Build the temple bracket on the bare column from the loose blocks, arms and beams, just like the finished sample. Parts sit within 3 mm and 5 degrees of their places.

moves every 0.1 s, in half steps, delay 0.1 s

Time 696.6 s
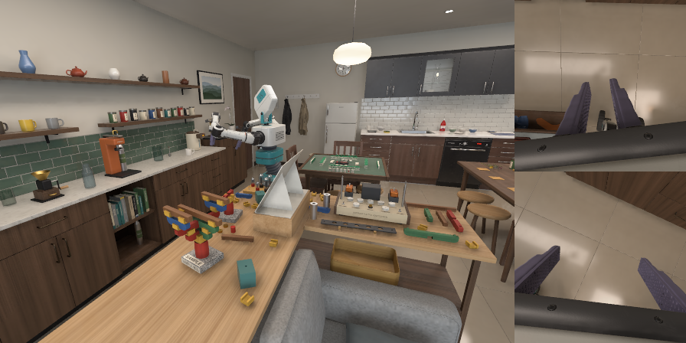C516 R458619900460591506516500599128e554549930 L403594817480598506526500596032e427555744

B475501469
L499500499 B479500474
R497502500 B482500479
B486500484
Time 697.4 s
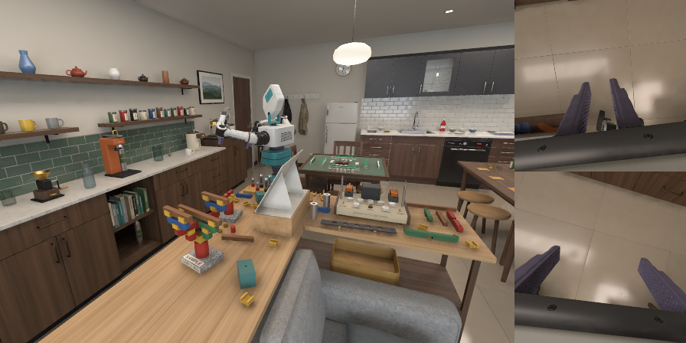C516 R481619900461591511528500596128e577549921 L417594825481598508537500593032e432555749

B488500515
B480500523
L502498496 B473499531
L502498496 B467499538
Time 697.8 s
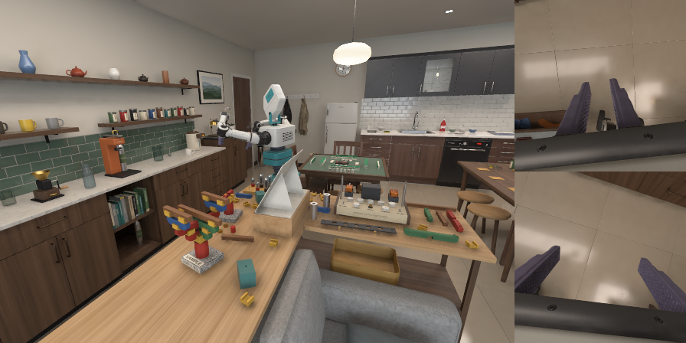C516 R480619892461591509523500597128e574549917 L420594813481598507532500595032e442555736

B462498546
R499498499 B456498553
B451497559
R501498499501498501500 L502498496 B446497564
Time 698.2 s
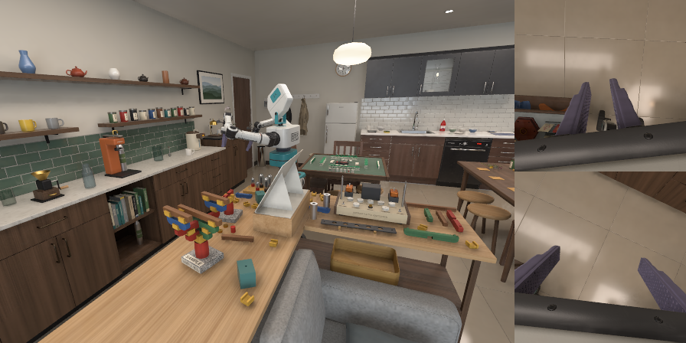C516 R480619873460592504510500599128e571549910 L431594786480598504520500598032e460555715

R501500499 B442497568
B439496572
B437495576
L501500501 B435495578
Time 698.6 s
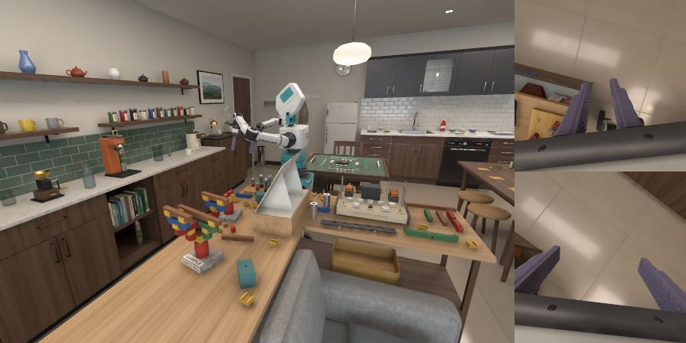C516 R488619835460591494485500599128e566549892 L461594740479598500496499600032e513555673

B434495579
B433495580
B434495580
B435495578
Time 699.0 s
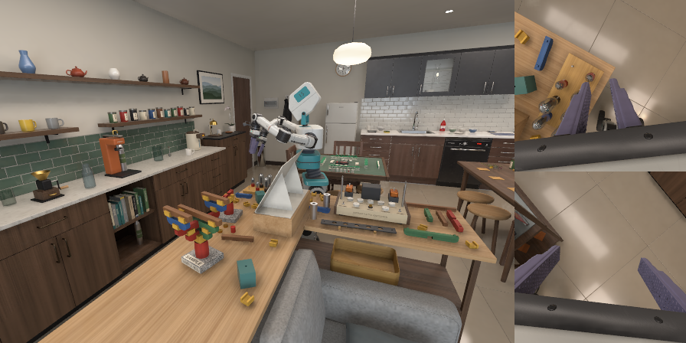C516 R505619801462591485461500592128e567549875 L503594701480598495471499596032e569555650

B437496576
B439496573
B442496569
B446497564
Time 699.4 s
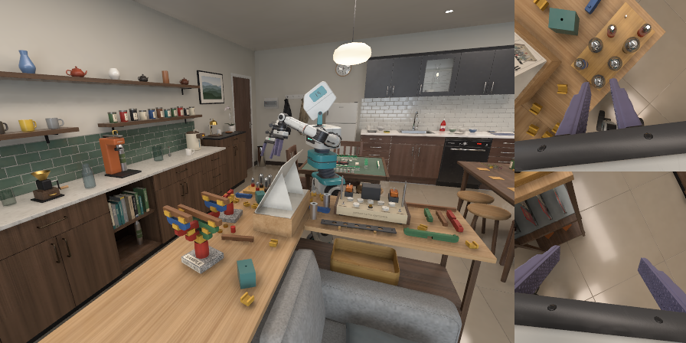C516 R528619773467591476441500581128e571549860 L549594676482598490450499586032e624555641

B451498558
B456498552
B462498546
R497500503 L497500503 B468498539
